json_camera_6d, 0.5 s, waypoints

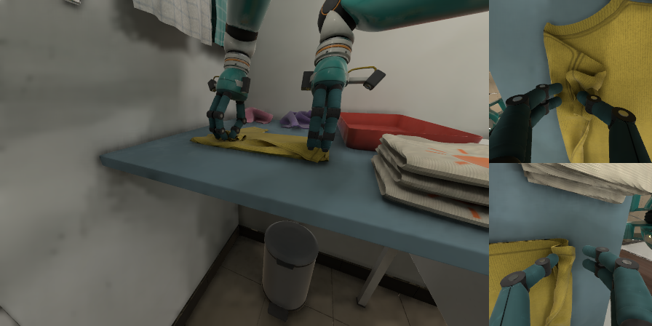R 138 -37 308, -15 99 4, -33 -1 -94, 36, tips 0 -27 145, 12 26 147, -12 26 146. L -44 -72 413, -16 96 21, 60 -7 80, 21, tips 0 18 144, 12 -20 145, -12 -21 145. Base. Head 17 23. Camera 122, 0 -92 -39
{"right": {"position": [0.138, -0.037, 0.308], "rotation": [0.932, 0.156, -0.328, -0.330, -0.010, -0.944], "gripper": 0.036, "thumb": [0.000, -0.027, 0.145], "index": [0.012, 0.026, 0.147], "middle": [-0.012, 0.026, 0.146]}, "left": {"position": [-0.044, -0.072, 0.413], "rotation": [-0.785, -0.256, 0.565, 0.599, -0.074, 0.798], "gripper": 0.021, "thumb": [0.000, 0.018, 0.144], "index": [0.012, -0.020, 0.145], "middle": [-0.012, -0.021, 0.145]}, "base": [0.000, 0.000, 0.000], "head": [0.299, 0.401]}

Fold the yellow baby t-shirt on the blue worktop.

{"right": {"position": [0.138, -0.037, 0.308], "rotation": [0.932, 0.155, -0.328, -0.330, -0.010, -0.944], "gripper": 0.035, "thumb": [0.000, -0.027, 0.145], "index": [0.012, 0.026, 0.147], "middle": [-0.012, 0.026, 0.146]}, "left": {"position": [-0.042, -0.069, 0.417], "rotation": [-0.782, -0.253, 0.570, 0.618, -0.190, 0.763], "gripper": 0.028, "thumb": [0.000, 0.024, 0.146], "index": [0.012, -0.022, 0.147], "middle": [-0.012, -0.022, 0.146]}, "base": [0.000, 0.000, 0.000], "head": [0.310, 0.391]}
